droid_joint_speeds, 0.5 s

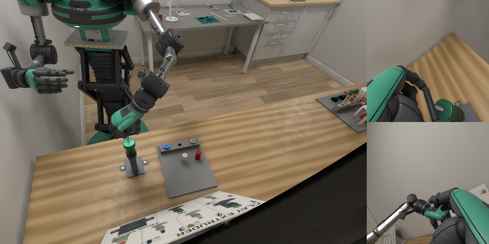R joints 10 5 -12 101 99 -56 -8, 433 48 353, -27 96 -6, 86 27 43, 96, tips 15 -12 123, 21 106 124, 4 106 125, -13 107 122, -28 104 102. L joints 51 37 -35 65 82 -81 -61, 564 251 212, -1 0 -100, -34 94 0, 33, tips 15 -15 124, 15 -80 126, 7 -45 63, -10 -43 56, -22 -42 51. Torso joints 387. Camera 995 408 737, -69 5 -73, 1 100 7

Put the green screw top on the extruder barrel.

[0.00, 0.00, 0.00, 0.00, 0.00, 0.00, 0.00, 0.00, 0.000, 0.000, 0.000, 0.000, 0.000, 0.000, 0.000, 0.000, 0.000, 0.000, 0.000, 0.000, 0.000, 0.000, 0.000, -0.01, -0.01, 0.00, -0.02, 0.00, 0.01, -0.02, 0.82, 0.000, 0.000, 0.000, 0.000, 0.000, 0.000, 0.000, 0.000, 0.000, 0.000, 0.000, 0.000, 0.000, 0.000, 0.000, 0.000]
